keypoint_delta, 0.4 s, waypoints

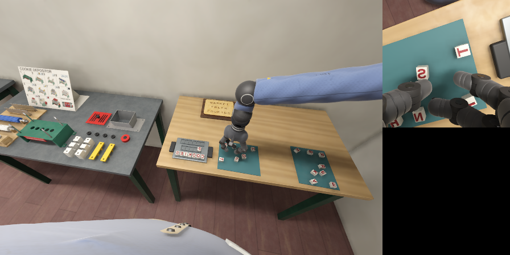R 211 709 442, 3 100 0, -85 2 53, 12, tips 0 -30 176, 15 18 178, -15 -11 160. Base. Camera 800, 0 77 64, 100 0 0

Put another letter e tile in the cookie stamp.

R643501457495501501502501495t500499501i500501500m500500500 B500500500
